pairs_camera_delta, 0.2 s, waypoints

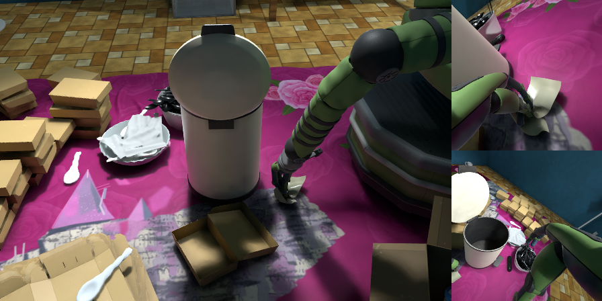R 166 -481 1137, 2 76 65, -100 6 -4, 118, tips 15 -28 141, 23 110 144, 6 110 144. L 193 145 1291, 13 87 48, 46 37 -80, 0, tips 17 -44 146, 23 -57 141, 5 -26 113. Camera 973, -2 -76 -65

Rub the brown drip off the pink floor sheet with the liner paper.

R: position x=+0 y=+0 z=+0 rotation rx=+0.0 ry=+0.1 rz=+0.0 | L: position x=+0 y=+3 z=+2 rotation rx=+0.0 ry=-0.1 rz=+0.0 thumb thumb_x=+3 thumb_y=-10 thumb_z=-2 index index_x=-2 index_y=+14 index_z=-7 middle middle_x=+0 middle_y=+0 middle_z=+0
